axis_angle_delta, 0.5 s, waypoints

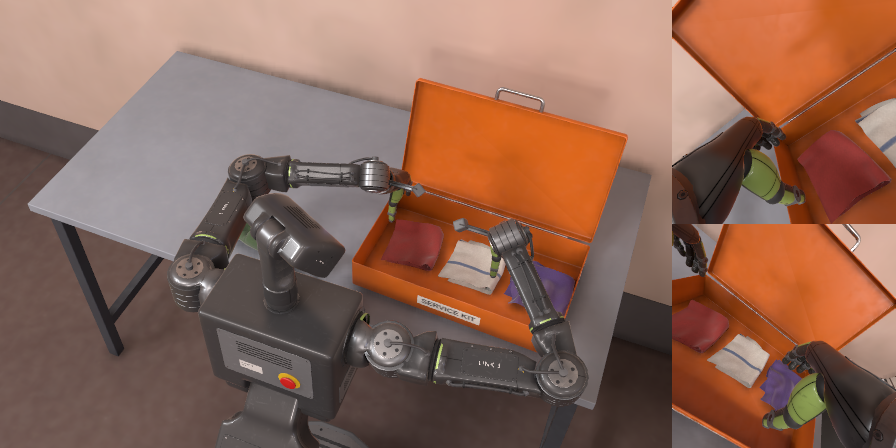R 426 -349 201, 3 3 -100, 100 -1 3, 78, tips 15 -1 125, 21 94 125, 4 92 126, -13 94 122, -29 95 107. L 546 -65 150, 5 -4 -100, -100 4 -5, 78, tips 15 0 125, 21 -94 126, 4 -91 126, -12 -92 123, -27 -93 108. Base. Camera -748 -467 1562, 61 27 -74, 39 -92 -2

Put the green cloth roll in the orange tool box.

right position: -0.3 19.1 -1.8; rotation: 0.28 0.31 0.91 3.4; gripper: 8.9; thumb: 0.0 -0.5 0.0; index: 0.0 0.5 0.0; middle: 0.0 0.8 -0.1; ring: 0.0 0.6 -0.1; little: 0.1 0.5 -0.2
left position: -6.8 19.1 1.5; rotation: -0.43 0.58 -0.69 2.9; gripper: 9.0; thumb: 0.0 0.5 0.0; index: 0.0 -0.4 -0.1; middle: 0.0 -0.8 -0.1; ring: 0.0 -0.7 -0.1; little: 0.0 -0.6 -0.3
base: 0.0 0.0 0.0
